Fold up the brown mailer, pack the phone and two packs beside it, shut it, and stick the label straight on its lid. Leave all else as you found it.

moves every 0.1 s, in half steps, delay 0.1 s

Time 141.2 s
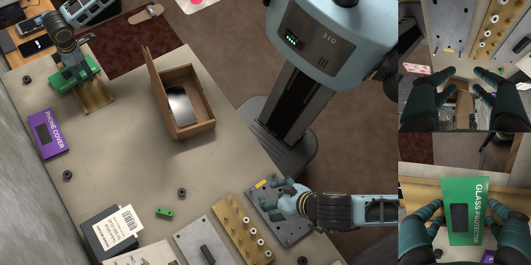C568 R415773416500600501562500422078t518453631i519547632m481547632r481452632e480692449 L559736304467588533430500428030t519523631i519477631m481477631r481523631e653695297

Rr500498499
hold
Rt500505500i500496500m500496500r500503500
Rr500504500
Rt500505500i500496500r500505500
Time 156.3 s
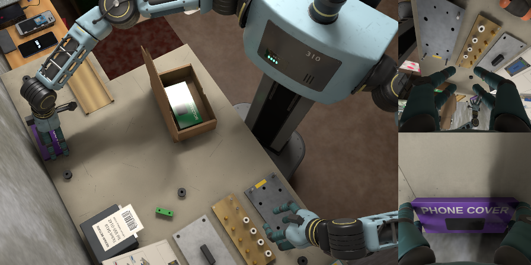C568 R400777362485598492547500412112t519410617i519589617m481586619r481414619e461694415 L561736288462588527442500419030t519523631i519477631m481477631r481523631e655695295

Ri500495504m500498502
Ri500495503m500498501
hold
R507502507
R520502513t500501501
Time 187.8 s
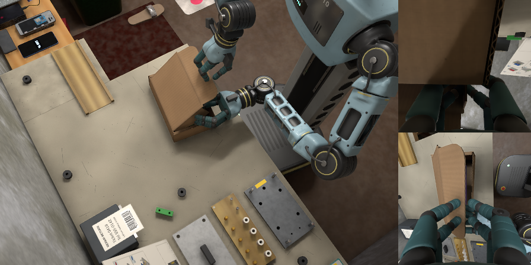C568 R520732393477597490589525539012t519486631i519513631m481514631r481486631e511663470 L512753367410502457543504410000t519508630i519495630m481494630r481506630e602733328

R500544503r500500501
hold
Rt500501500
R501502501
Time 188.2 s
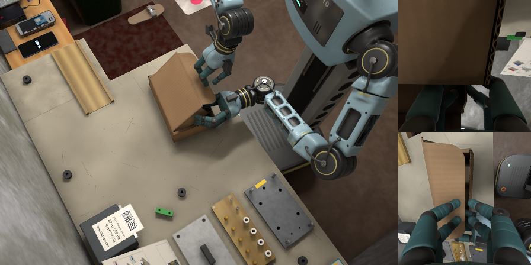C568 R520738393478597490589524539012t519486631i519513631m481514631r481486631e511666469 L512753367410502457543504410000t519508630i519495630m481494630r481506630e602733328

R497484500502500491500
R494468497505500486500e501492501 Lt501479488i499532476m499530479r499470479
R494468497 Lt500493497i500512494m500511495r500489495
R496478499 Lt500501500i500499500m500499500r500501500
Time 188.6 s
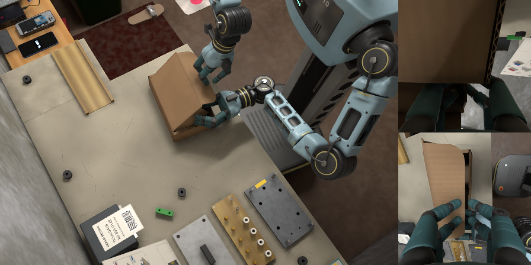C568 R519736393482598492590520539010t519487631i519513631m481514631r481487631e511666470 L512753367410502457543504410000t519508630i519495630m481493630r481506630e602733328

Lt500503500i500497500m500497500r500503500
Rt500499500 Lt500504500i500495500m500496500r500504500
Rr500498500 Lt500511500i500485500m500488500r500512500
Rt500498500 Lt500512500i500487500m500490500r500512500
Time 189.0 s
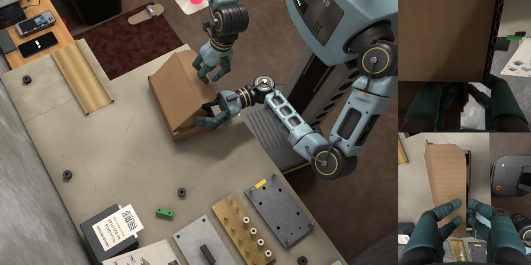C568 R519734393484598493590518539011t519487631i519513631m481514631r481487631e511665470 L512753367410503457543505410006t519513631i519491631m481489631r481510631e602733328

Lt500506500i500491500r500508500
Rt500499501r500498501 Lm500497500
Rr500498501 Lt500498500
Rr500498501
hold
L507498504
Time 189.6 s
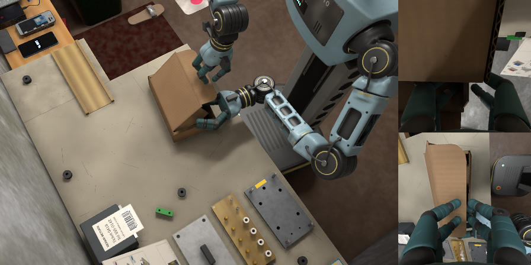C568 R519734393484598493590518539011t519486631i519513631m481514631r481486631e511665470 L512753367410503457543505410024t519520631i519480631m481480631r481520631e602733328

L542498522499500499500
Rt500498500 L578496539497500497500
L592496533505496494500
L583494513514490491500
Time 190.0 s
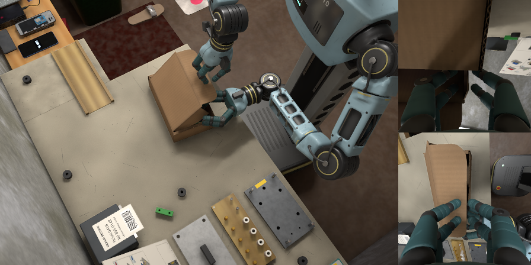C568 R519734393484598493590518539011t519486631i519513631m481514631r481486631e511665470 L519753371410503458543504410024t519520631i519480631m481480631r481520631e603734329

Rt499500500r500499500 L562494486526484486500
Rt500501500 L544494464533480484500e528490482
L527492449540478483500e524480473
L516492438540478483500e521472468
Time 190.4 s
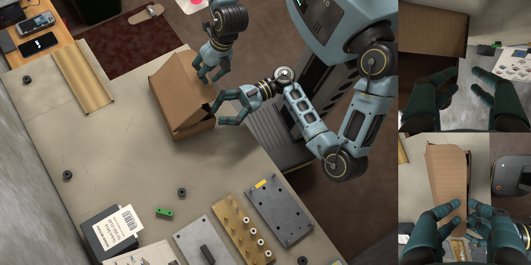C568 R519734393484598492590518539012t518485631i519513631m481514631r481485631e511665470 L529752368414516452550512414024t519520631i519480631m481480631r481520631e609735328

Rt500501500 L488488424542478481500
L461486410542478481500
L435482397542478481500
Rr500501500 L422480390542476481500
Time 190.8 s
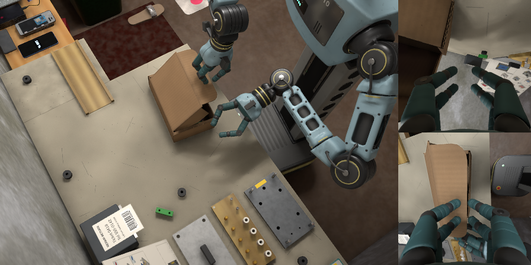C568 R519734393484598493590518539011t518486631i519513631m481514631r481485631e511665470 L527751356422536448561525425024t519520631i519480631m481480631r481520631e612730322

L416480393542476481500
L416480402543478483500
L418482427543478483500
L420482451543478483500e435486509
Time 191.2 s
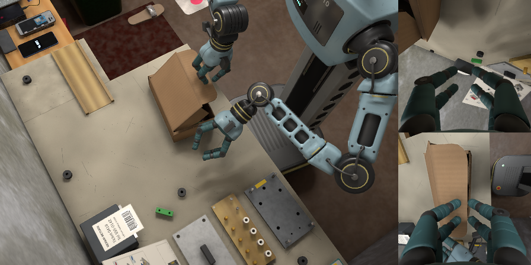C568 R519734393484598493590518539011t518486631i519513631m481514631r481485631e511665470 L514749339433555449573533440024t519520631i519480631m481480631r481520631e609724318

L421484474542478481500
L422486488542478481500
L426490500542478481500
L430492512543478483500
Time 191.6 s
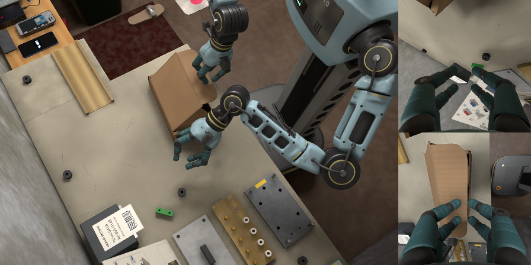C568 R519734393484598493590518539011t518486631i519513631m481514631r481486631e511665470 L501747334446572456583537459024t519520631i519480631m481480631r481520631e598722320

L439500531543480483500
Rr500501500 L447508549543480483500
L455516567540480483500
L458522578540478483500
